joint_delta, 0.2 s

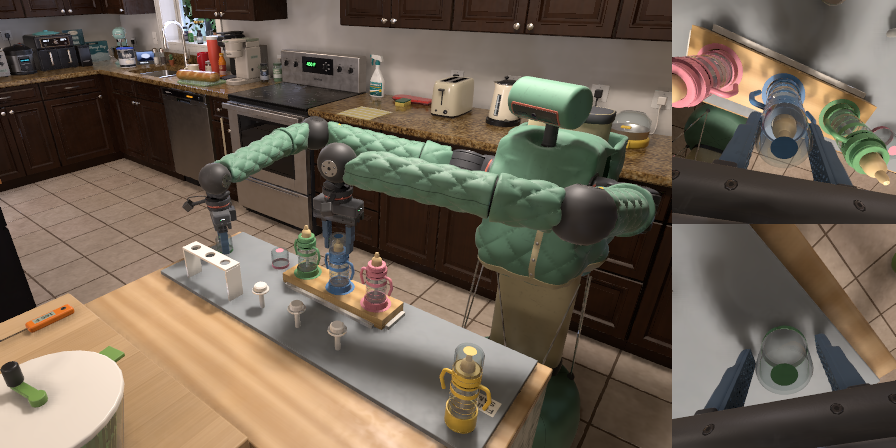R joints 122 69 -122 84 100 -89 42, 775 -675 34, 0 0 -100, -51 -86 0, 64. L joints 109 2 -90 78 -72 94 -94, 745 -258 161, 0 0 -100, 17 -99 0, 48. Torso joints 484. Base. Camera 1521 376 721, -69 -57 -45, -63 78 -1

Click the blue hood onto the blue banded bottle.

R502501500502499499501500 L503503504503501499502490 B500500500
